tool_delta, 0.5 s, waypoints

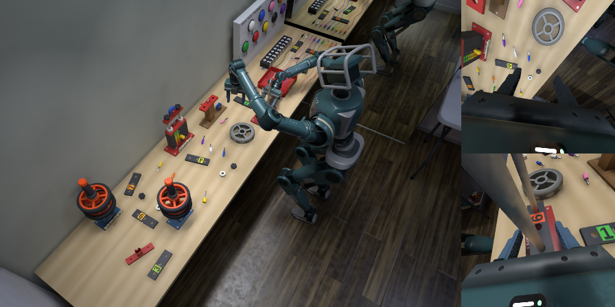R 207 1454 1422, -46 53 -71, -84 1 54, 66. L 13 1174 1184, -3 100 -9, 97 1 -26, 66. Base. Camera 1521, -1 81 59, 100 1 0

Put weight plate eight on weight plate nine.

R487499423500500500500 L500500500 B500500500
